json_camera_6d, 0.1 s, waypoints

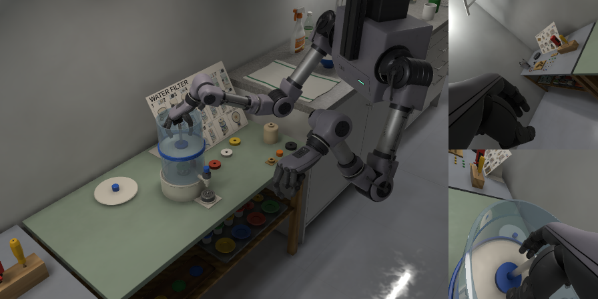R -174 -64 1803, 4 84 54, -100 6 -3, 60, tips 15 9 124, 24 84 126, 5 84 125, -12 42 57, -28 39 52. L 170 117 1241, -13 96 27, 92 1 40, 24, tips 15 -27 124, 22 -67 126, 5 -66 125, -11 -40 66, -27 -38 59. Base. Camera 1245, -3 -82 -57
{"right": {"position": [-0.174, -0.064, 1.803], "rotation": [0.056, 0.541, -0.839, -0.998, 0.064, -0.026], "gripper": 0.060, "thumb": [0.015, 0.009, 0.124], "index": [0.024, 0.084, 0.126], "middle": [0.005, 0.084, 0.125], "ring": [-0.012, 0.042, 0.057], "little": [-0.028, 0.039, 0.052]}, "left": {"position": [0.170, 0.117, 1.241], "rotation": [-0.379, -0.295, 0.877, 0.917, 0.010, 0.399], "gripper": 0.024, "thumb": [0.015, -0.027, 0.124], "index": [0.022, -0.067, 0.126], "middle": [0.005, -0.066, 0.125], "ring": [-0.011, -0.040, 0.066], "little": [-0.027, -0.038, 0.059]}, "base": [0.000, 0.000, 0.000]}

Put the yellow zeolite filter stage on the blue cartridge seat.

{"right": {"position": [-0.174, -0.147, 1.755], "rotation": [0.056, 0.550, -0.833, -0.998, 0.067, -0.023], "gripper": 0.064, "thumb": [0.015, 0.007, 0.124], "index": [0.024, 0.086, 0.125], "middle": [0.005, 0.086, 0.125], "ring": [-0.012, 0.040, 0.065], "little": [-0.027, 0.038, 0.059]}, "left": {"position": [0.170, 0.117, 1.241], "rotation": [-0.379, -0.291, 0.878, 0.917, 0.009, 0.399], "gripper": 0.025, "thumb": [0.015, -0.027, 0.124], "index": [0.022, -0.067, 0.126], "middle": [0.005, -0.066, 0.125], "ring": [-0.011, -0.041, 0.066], "little": [-0.027, -0.038, 0.059]}, "base": [0.000, 0.000, 0.000]}
